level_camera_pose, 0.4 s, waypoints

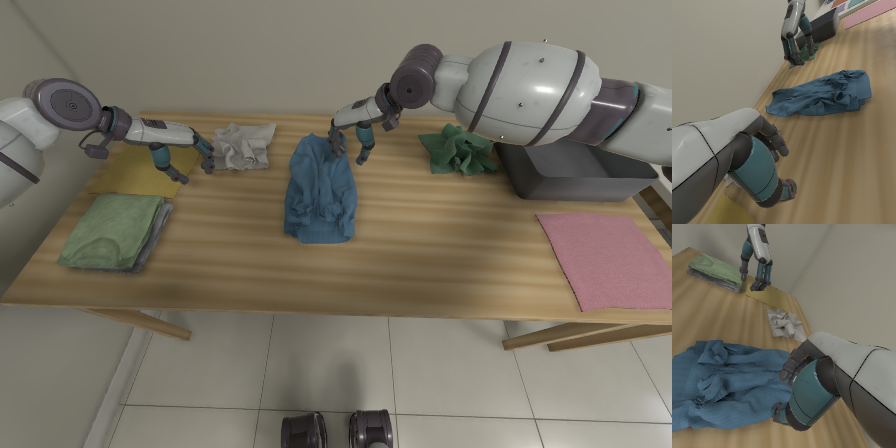R 37 465 518, -1 100 0, -86 -1 52, 39, tips 22 28 153, 30 87 154, 6 87 154. L -364 476 464, 0 100 0, -77 0 -64, 41, tips 21 -27 153, 29 -89 154, 6 -88 154. Base. Head -5 57. Camera 1385, 0 84 54, 100 0 0
R509616379499600500414499552039t500500500i500500500m500500500 L409619366500600500423500436041t500500500i500500500m500500500 B500500500 E500500

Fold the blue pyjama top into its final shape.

R536618412499600501407499537039 E501500
